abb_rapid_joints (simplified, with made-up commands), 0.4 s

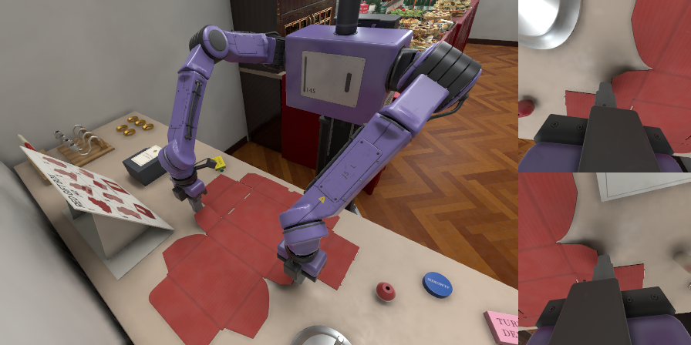R joints 113 9 23 70 -17 -59 40, 604 -191 817, 0 -1 -100, 0 -100 1, 0. L joints 113 10 23 70 -18 -60 40, 603 192 818, 0 1 -100, 0 -100 -1, 0. Torso joints 715. Base. Camera 835 312 1393, -55 -51 -67, -62 78 -9
T_ROB_R: MoveAbsJ [113.1,9.3,23.0,69.5,-17.5,-59.4,39.5], v10, fine, tool0;
T_ROB_R: g_MoveTo 0.0;
T_ROB_L: MoveAbsJ [113.3,9.8,23.3,69.8,-17.7,-59.8,39.5], v10, fine, tool0;
T_ROB_L: g_MoveTo 0.0;
Set_torso [714.8];
Set_base [0.0,0.0,0.0];

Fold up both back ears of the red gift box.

T_ROB_R: MoveAbsJ [115.8,7.0,24.3,69.6,-14.8,-62.5,42.1], v100, fine, tool0;
T_ROB_R: g_MoveTo 0.3;
T_ROB_L: MoveAbsJ [115.8,7.6,24.6,69.9,-15.1,-62.7,42.0], v100, fine, tool0;
